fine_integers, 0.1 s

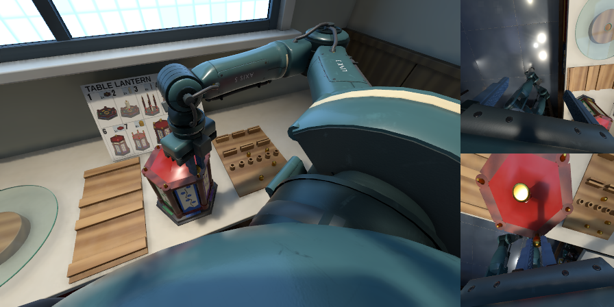R 328 -219 1013, 0 0 -100, 5 -100 0, 16. L 299 332 1200, -1 0 -100, 70 -71 0, 110. Base. Head -49 48. Camera 81 -60 1372, 44 -51 -74, -76 -66 0
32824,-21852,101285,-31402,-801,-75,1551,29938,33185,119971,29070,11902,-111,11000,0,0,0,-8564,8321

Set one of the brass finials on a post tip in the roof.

32824,-21850,100785,-31409,-801,-79,0,29937,33193,119966,29069,11903,-113,11000,-10,13,1,-8549,8317
